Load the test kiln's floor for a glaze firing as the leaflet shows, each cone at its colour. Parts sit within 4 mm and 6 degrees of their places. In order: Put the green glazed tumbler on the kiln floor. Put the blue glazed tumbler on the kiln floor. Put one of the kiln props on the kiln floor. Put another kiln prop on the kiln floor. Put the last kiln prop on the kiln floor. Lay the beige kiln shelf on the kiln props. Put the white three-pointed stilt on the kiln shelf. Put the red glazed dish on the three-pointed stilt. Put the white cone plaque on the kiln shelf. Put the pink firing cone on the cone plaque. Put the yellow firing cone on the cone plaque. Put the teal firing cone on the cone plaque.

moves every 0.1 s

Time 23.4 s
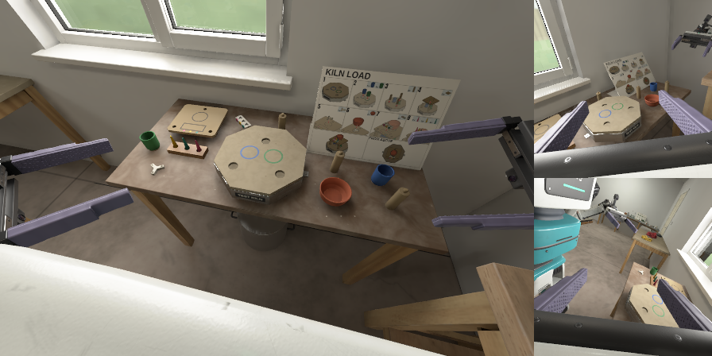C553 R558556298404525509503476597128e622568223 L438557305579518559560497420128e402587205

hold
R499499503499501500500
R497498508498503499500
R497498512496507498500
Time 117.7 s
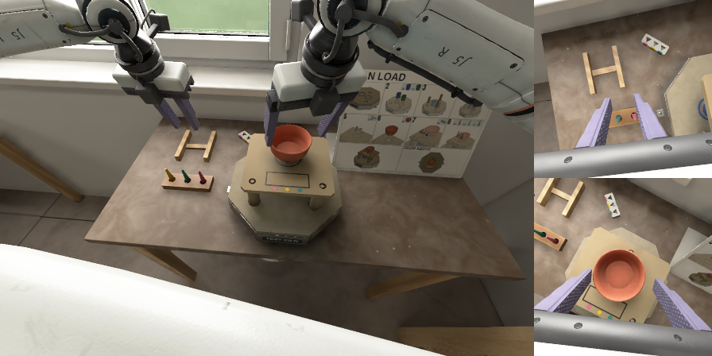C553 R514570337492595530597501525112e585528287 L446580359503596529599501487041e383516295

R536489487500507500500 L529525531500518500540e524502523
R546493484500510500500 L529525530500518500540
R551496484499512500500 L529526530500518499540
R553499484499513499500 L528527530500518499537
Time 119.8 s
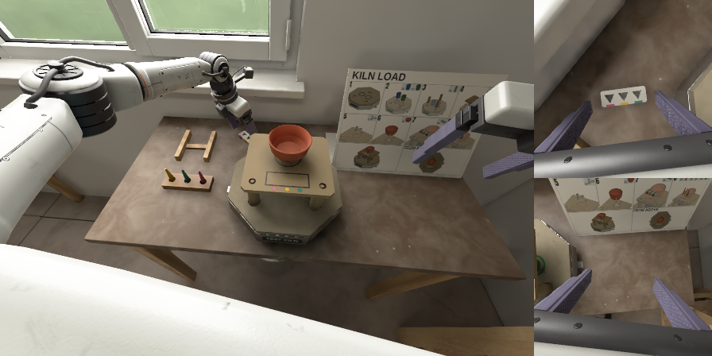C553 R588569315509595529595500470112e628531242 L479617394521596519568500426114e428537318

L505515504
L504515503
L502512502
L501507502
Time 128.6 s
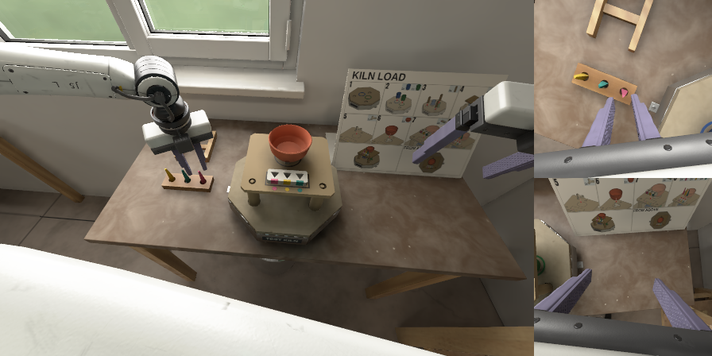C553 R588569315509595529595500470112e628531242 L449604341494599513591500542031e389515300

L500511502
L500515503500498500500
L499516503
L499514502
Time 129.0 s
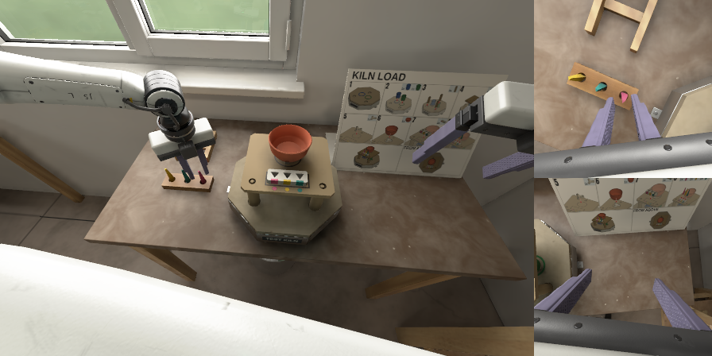C553 R588569315509595529595500470112e628531242 L448611343494599512589500545031e390517302

L500510501
L500506500
hold
hold
L500499500500500500476
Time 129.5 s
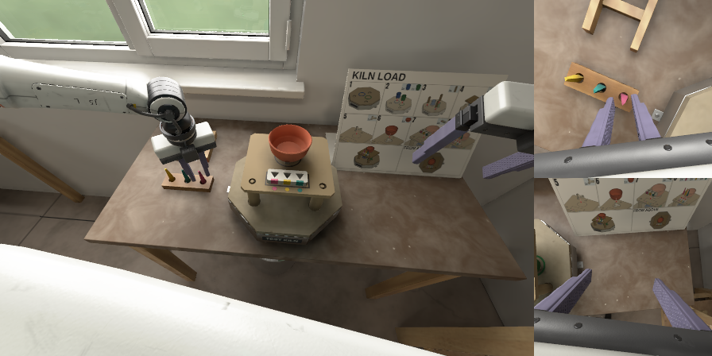C553 R588569315509595529595500470112e628531242 L449613343494599512589500545031e391519302

hold
hold
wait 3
L500500500500500500497
hold
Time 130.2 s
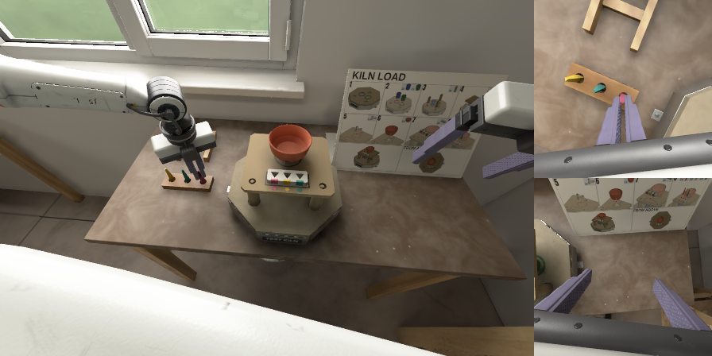C553 R588569315509595529595500470112e628531242 L448613343494599512589500545007e390519302

hold
L500495500
L500488500
L501480499500502500500
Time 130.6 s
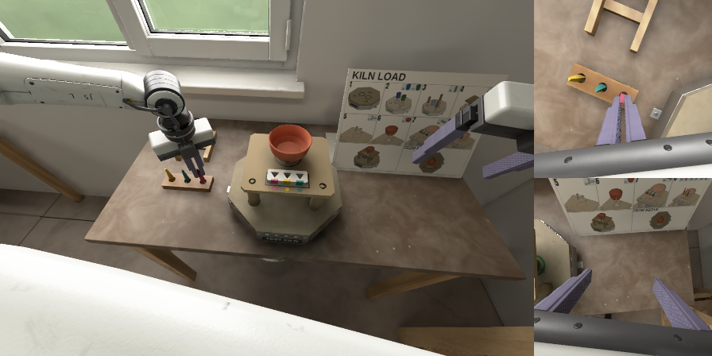C553 R588569315509595529595500470112e628531242 L448609343494599513590500544007e390518302

L503476498500505500500
L507475496500510500500
L510476494500515500500
L511479494500517500500e500489497
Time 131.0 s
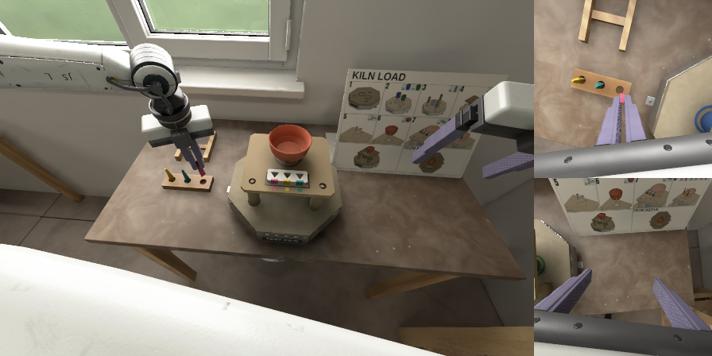C553 R588569315509595529595500470112e628531242 L451599341496599514595500531007e389514300

L511482494500518500500
L512484494500519500500
L512485493499519500500
L512486493499519500500
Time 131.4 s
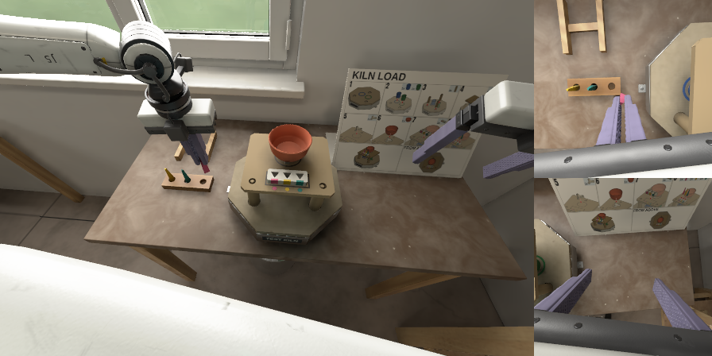C553 R588569315509595529595500470112e628531242 L457591338500599514600500499007e389511299

L513486493500518500500
L514486492500518500500
L515487492500519500500
L514488492500519500500
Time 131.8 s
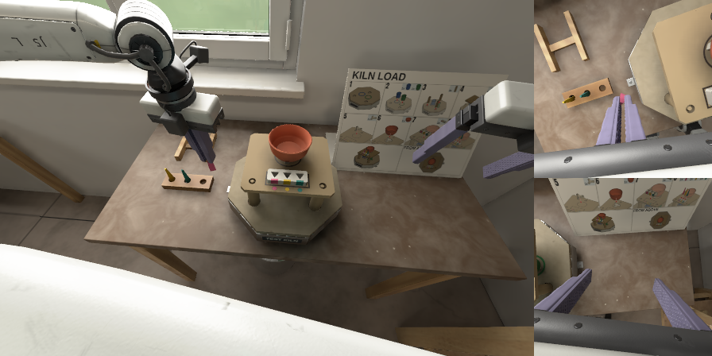C553 R588569315509595529595500470112e628531242 L463585334504599513595500470007e390509299

L514488492499518499500e504493501
L515487492500518499500
L515488492500518500500
L515489491500519500500
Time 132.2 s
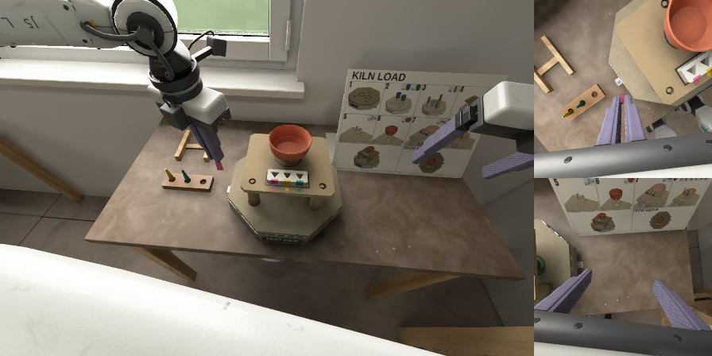C553 R588569315509595529595500470112e628531242 L470579331508599512583500444007e393506300

L516489492500519500500
L516489491499518500500
L516490492499518500500
L516490492500519500500
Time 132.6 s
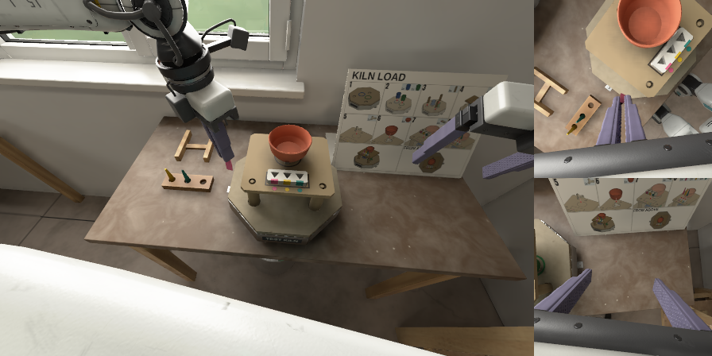C553 R588569315509595529595500470112e628531242 L477575327511599508563499423007e396505302

L516490491500518499500
L516490491500518499500
L516491492500518500500e512492504
L517492492500519500500e514493505
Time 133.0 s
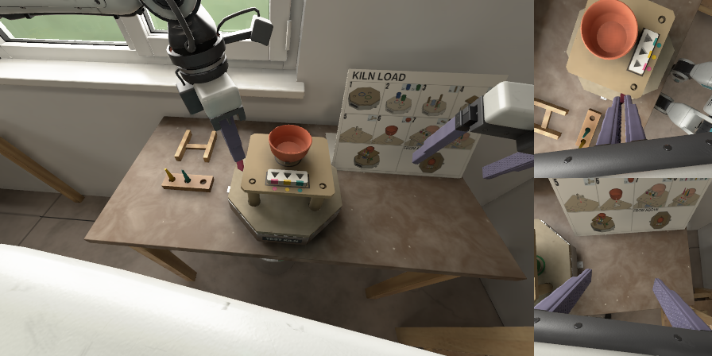C553 R588569315509595529595500470112e628531242 L484570323513599505539499408007e401503304

L518492492500519500500
L518492493500518500500
L518493493500518500500
L519494493500518500500
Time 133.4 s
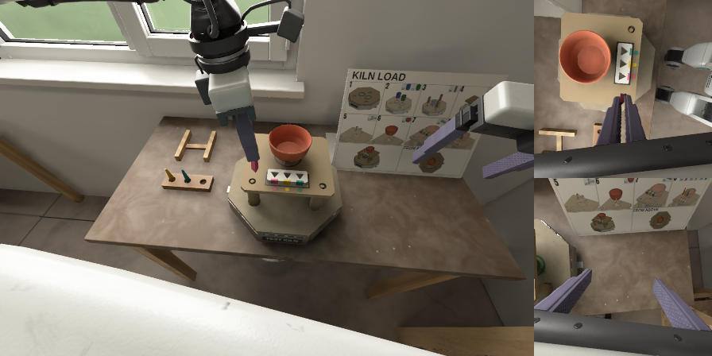C553 R588569315509595529595500470112e628531242 L492567320514599501511500401007e408501308

L520495494499517499500
L521499499499513499500
L519504503500509500500
L512509505501505500500
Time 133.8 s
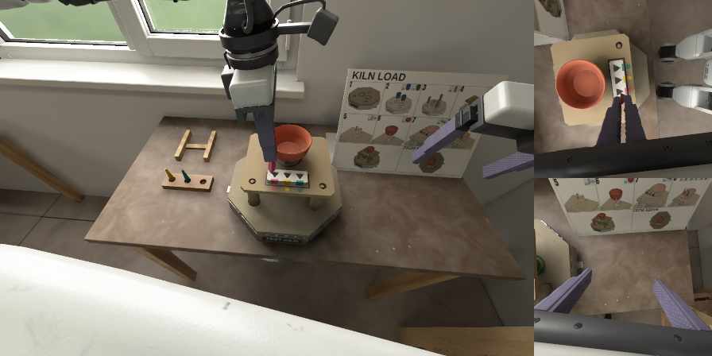C553 R588569315509595529595500470112e628531242 L501567319514599498492499400007e416502311

L505511506
L501507504
L500502502500500500500
hold
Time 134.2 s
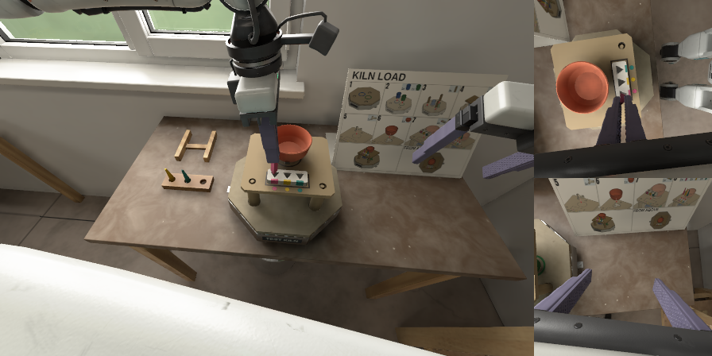C553 R588569315509595529595500470112e628531242 L502570321514599498492499400007e418503312

hold
L501503499501501499500
L502505499503501498500
L501506500
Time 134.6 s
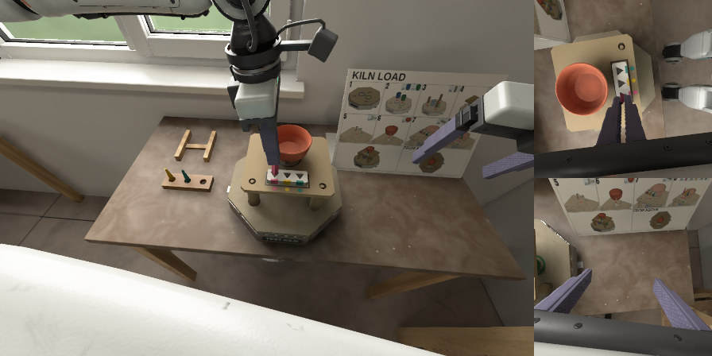C553 R588569315509595529595500470112e628531242 L502571321515599501491502400007e417504312

L501507500
L500508500
L500506500
L500503500
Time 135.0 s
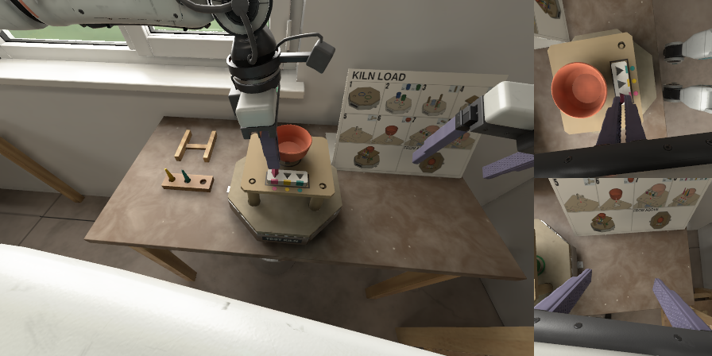C553 R588569315509595529595500470112e628531242 L502574321515599501491502400007e417505312

hold
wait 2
L500500500500500500506
hold
hold
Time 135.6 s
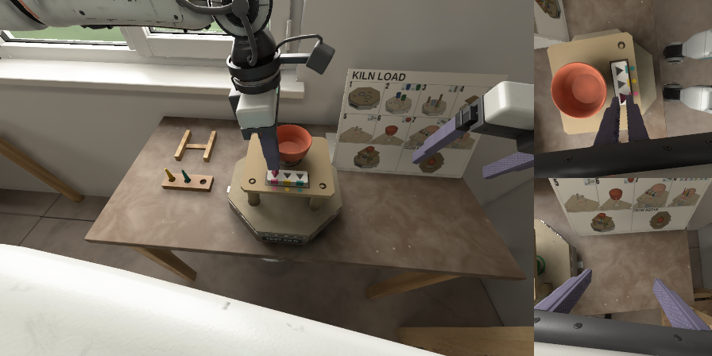C553 R588569315509595529595500470112e628531242 L502574321515599501491502400013e417505312

hold
L500497500
L499492500
L497487500e496491496
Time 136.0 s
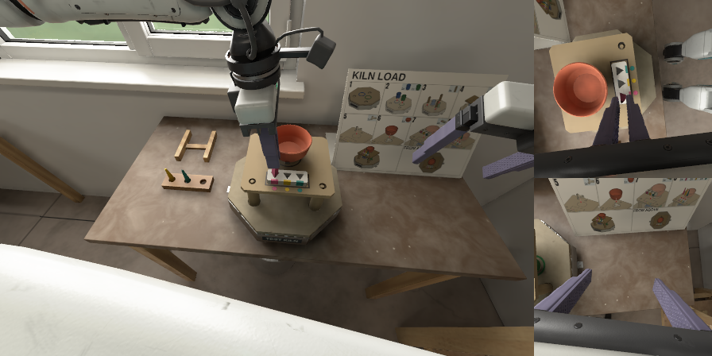C553 R588569315509595529595500470112e628531242 L502572320516599501491502400013e417505312

L494484501500499500500
L487487503500497500500
L477493506500493500500
L472499507500488500500
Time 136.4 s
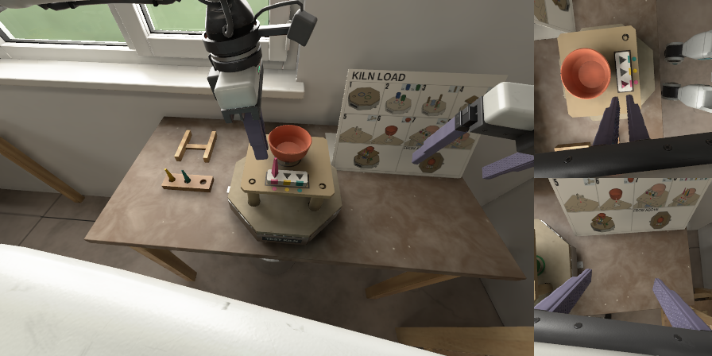C553 R588569315509595529595500470112e628531242 L494568322516599502499502400013e411503309

L473504507500484500500
L476506507499482501500
L477506507499481501500
L478506507500482500504
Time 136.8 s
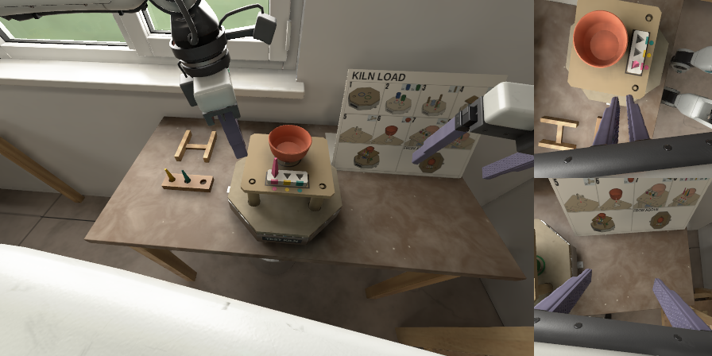C553 R588569315509595529595500470112e628531242 L483570326515599506527501404013e401504305

L478507507500482500500
L478508507500481501506
L478508506500481501500e485501490
L478508506500482500504e487501490
